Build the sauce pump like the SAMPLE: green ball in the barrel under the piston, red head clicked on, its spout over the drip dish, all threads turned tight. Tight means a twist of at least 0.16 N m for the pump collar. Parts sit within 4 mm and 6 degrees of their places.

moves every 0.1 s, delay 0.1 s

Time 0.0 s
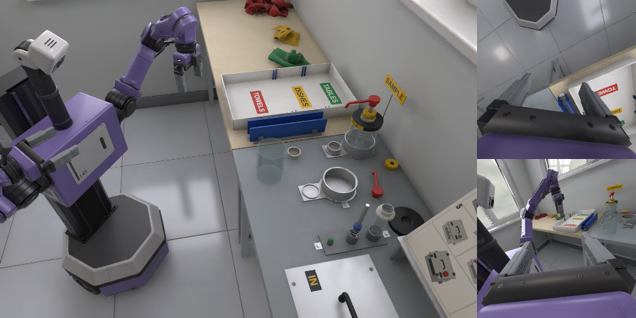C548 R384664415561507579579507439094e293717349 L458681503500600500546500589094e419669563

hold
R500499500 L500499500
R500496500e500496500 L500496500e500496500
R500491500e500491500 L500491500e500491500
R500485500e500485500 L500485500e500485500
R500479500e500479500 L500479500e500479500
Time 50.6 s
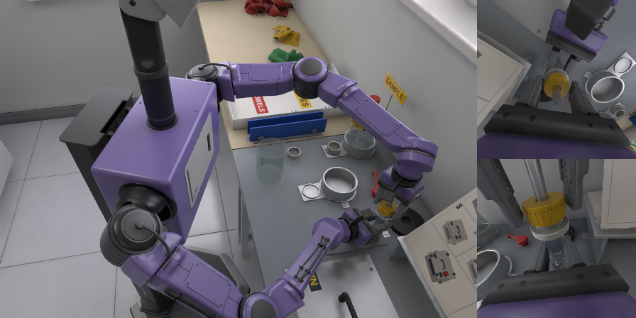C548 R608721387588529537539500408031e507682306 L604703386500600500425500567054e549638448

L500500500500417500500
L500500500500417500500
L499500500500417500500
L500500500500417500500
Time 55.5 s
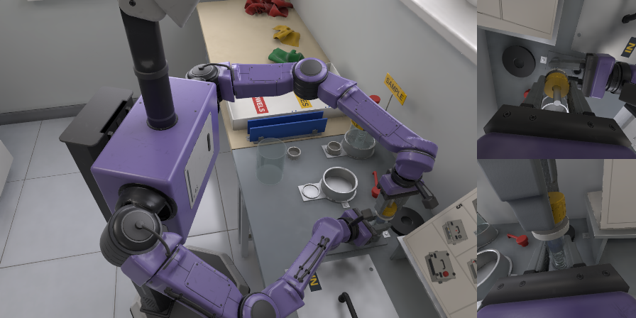C548 R608721387588529537539500408031e507682306 L604703386500600500401500485044e549638449

L500500500500528500500
L500500500500521500500
hold
L500500500500505500500
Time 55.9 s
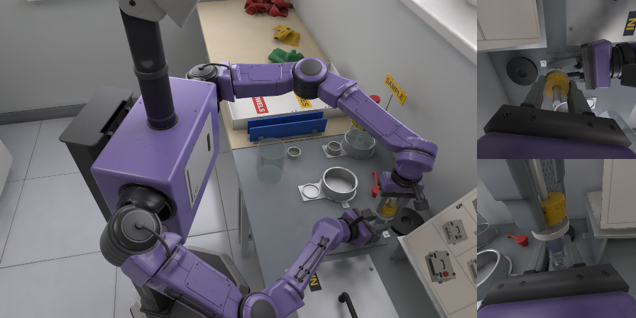C548 R608721387588529537539500408031e507682306 L604703386500600500400500509044e549638449

hold
hold
hold
L500500500500510500500
L500500500500519500500
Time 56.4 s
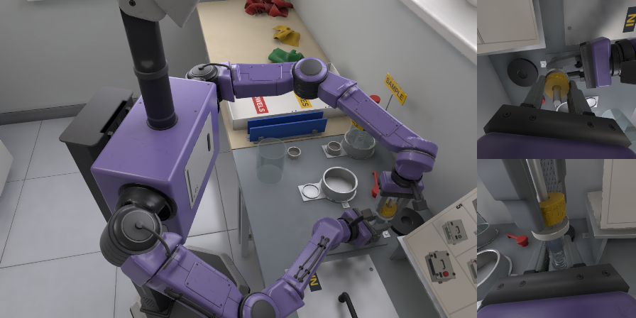C548 R608721387588529537539500408031e507682306 L604703386500600500401500511044e549638449

L500500500500527500500
L500500500500528500500
L499500500500521500500
hold
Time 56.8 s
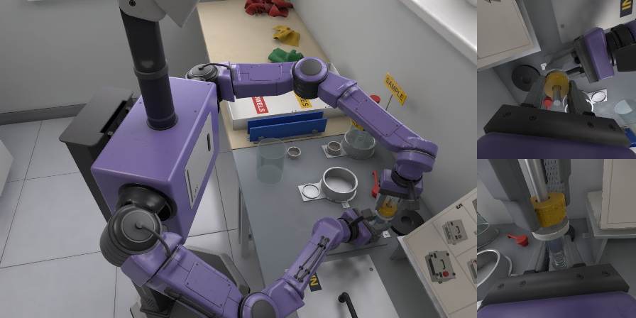C548 R608721387588529537539500408031e507682306 L604703386500600500407500537044e549638448

L499500500500505500500
hold
hold
hold
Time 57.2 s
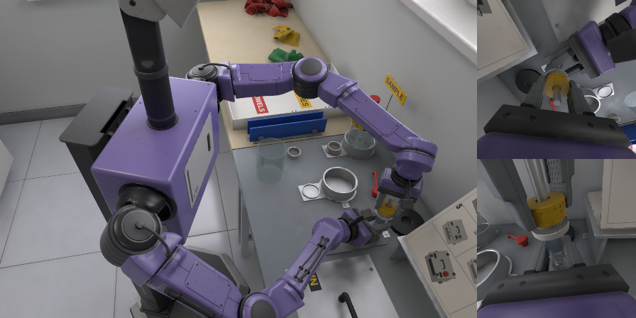C548 R608721387588529537539500408031e507682305 L604703386500600500410500543044e549638449

L500500500500509500500
L500500500500519500500
L500500500500527500500
L500500500500528500500
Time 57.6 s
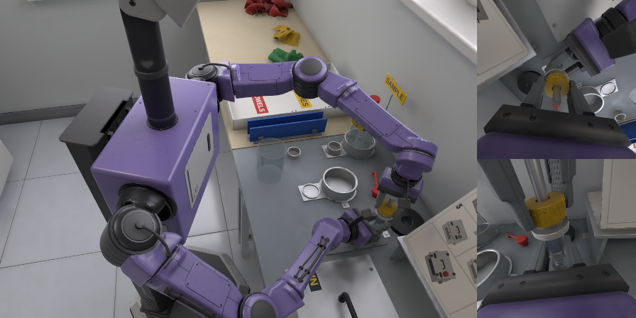C548 R608721387588529537539500408031e507682306 L604703386500600500417500556044e549637448

L500500500500521500500
hold
L499500500500505500500
hold
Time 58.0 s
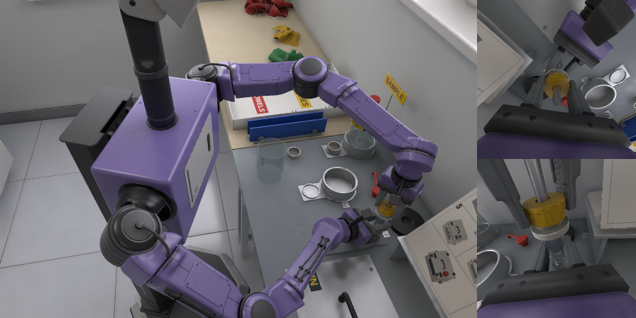C548 R608721387588529537539500408031e507682306 L604703386500600500429500570044e549637448

hold
hold
L500500500500510500500
L500500500500519500500
L500500500500527500500
